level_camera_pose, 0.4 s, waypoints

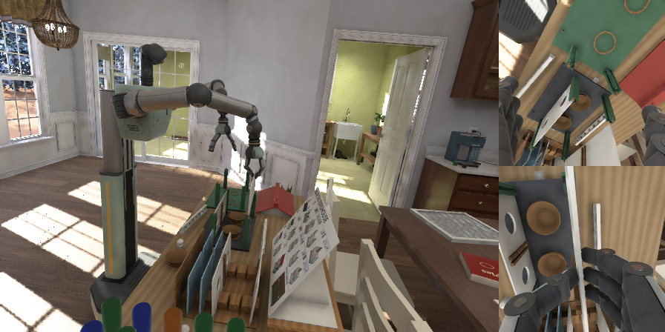R 65 407 1323, 11 99 -2, 99 -11 -11, 0, tips 0 -11 144, 23 7 147, 0 7 146, -23 7 146. L -124 349 1592, 7 99 -14, 91 -1 42, 126, tips 0 76 145, 23 -74 147, 0 -74 147, -23 -74 147. Base. Camera 709, 2 27 96, 100 -9 0
R516602581511599498599489489000t500500500i500500500m500500500r500500500 L469587648507599486591499542126t500500500i500500500m500500500r500500500 B500500500

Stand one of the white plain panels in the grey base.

R516604581511599498599489489000t500524487i500486493m500487494r500487494 Li500501500r500501500
